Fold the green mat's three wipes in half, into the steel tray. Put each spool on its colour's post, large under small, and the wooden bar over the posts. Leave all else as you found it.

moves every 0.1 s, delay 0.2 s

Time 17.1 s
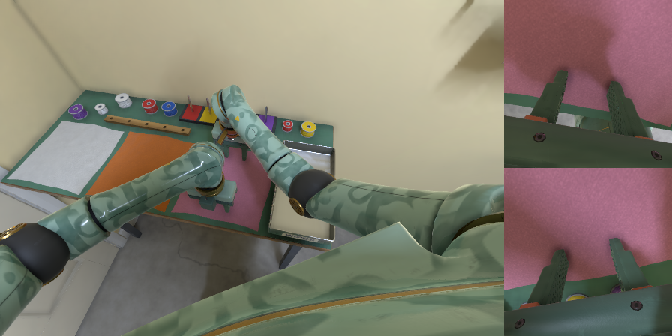C558 R481652355500600500402500521047e524599296 L471652312500600500598500479045e415590267 E480557

R500503500500500500497 L500503500
L500503500
L500504500
hold
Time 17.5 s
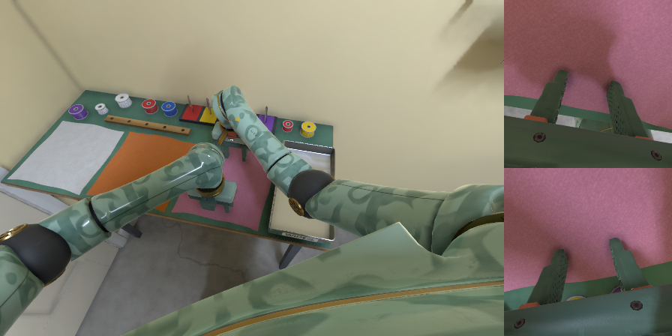C557 R481653355500600500402500521045e524599297 L471653312500600500598500479045e415590267 E480557

R500502499 L500503500
L500502500
R500503500500500500497 L500502500500500500497
hold
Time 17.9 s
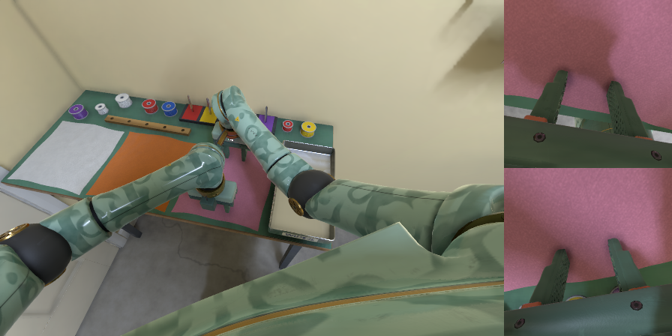C557 R481653355500600500402500521044e524599297 L471653312500600500598500479045e415590267 E480557

hold
R501502500
R501502500500500500497 L500502500500500500496
R500502500500500500497
R500502499500500500497
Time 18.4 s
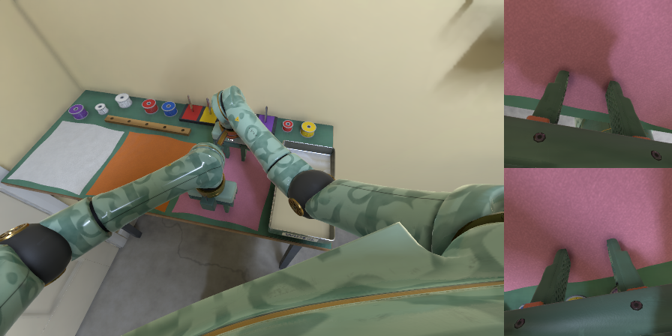C557 R481653355500600500402500521039e524599297 L471653312500600500598500479039e415590267 E480557

L500503500
R501503499500500500497 L500503500500500500496
L500502499
R500503500499500500497 L500502499500500500495
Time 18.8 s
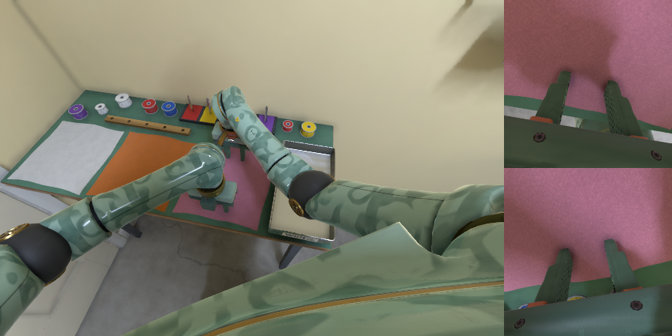C557 R481653355500600500402500521037e524599297 L471653312500600500598500479039e415590267 E480557

hold
R500502500500500500495 L500503500500500500496
hold
R501502499500500500496 L500502500500500500496
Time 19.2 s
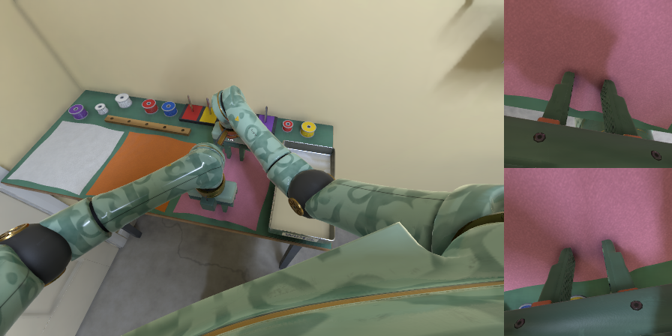C557 R481653355500600500402500521032e524599297 L471653312500600500598500479031e415590267 E480557

hold
R500503499500500499496 L500502500500500500495
hold
R500503500499500500496 L500503499500500500496
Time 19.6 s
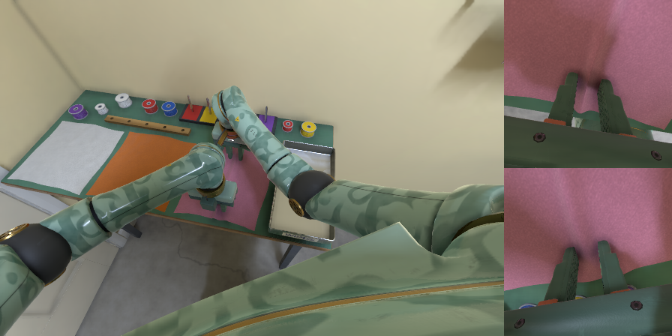C557 R481653355500600500402500521020e524599297 L471653312500600500598500479019e415590267 E480557

hold
R501503499500500500497
R501502499 L500502500
R501502499500500500497 L500502499499500500496
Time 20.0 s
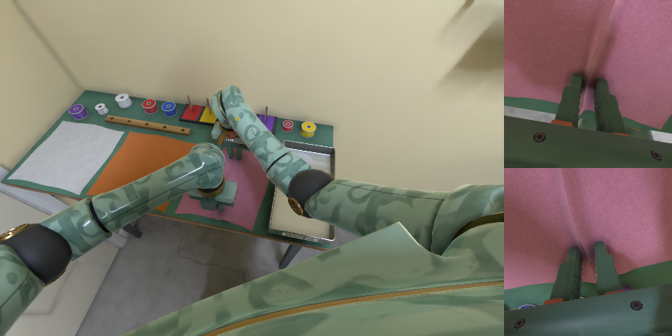C557 R481653355500600500402500521014e524599297 L471653312500600500598500479016e415590267 E480557

hold
R501503500500500499497 L500503499500500500497
hold
L500502499500500500497
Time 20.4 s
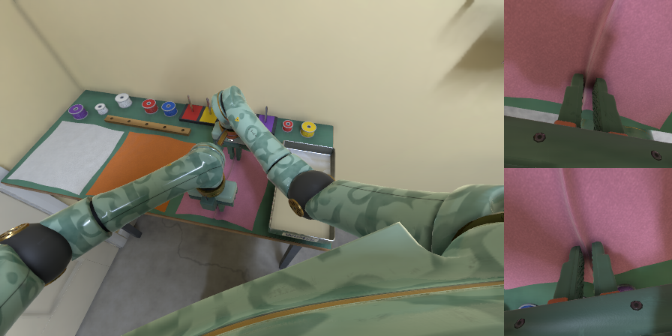C557 R481653355500600500402500521007e524599297 L471653312500600500598500479009e415590267 E480557

hold
R501502499 L500503499500500500506
hold
hold
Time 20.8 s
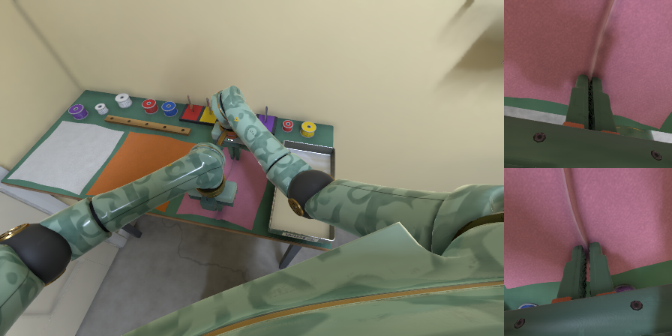C557 R481653355500600500402500521006e524599297 L471653312500600500598501479003e415590267 E480557

L500502499
R501503500499500500497 L500502499499500500497
hold
L500503500500500500505
R501503499500500500505
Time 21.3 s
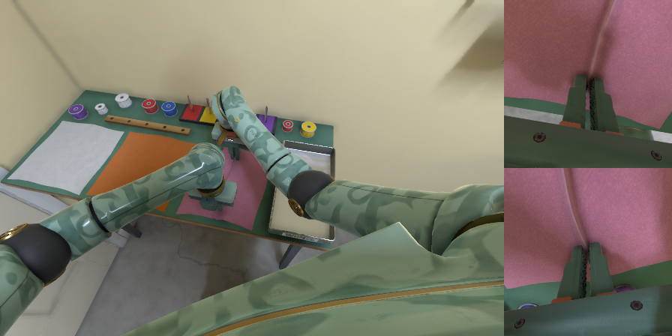C557 R481653355500600500402500521002e524599297 L471653312500600500598500479002e415590267 E480557

L500502499500500500495
R501502500500500500495
hold
R501503499
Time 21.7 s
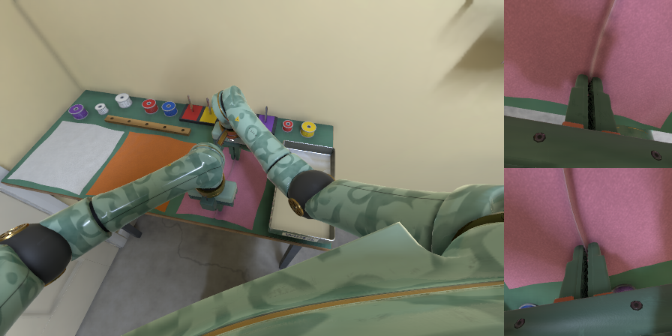C557 R481653355500600500402500521003e524599297 L471653312500600500598500479002e415590267 E480557

hold
L500503500
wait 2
R500500500 L500500499
R500497499 L500497499
R500492499 L500492500
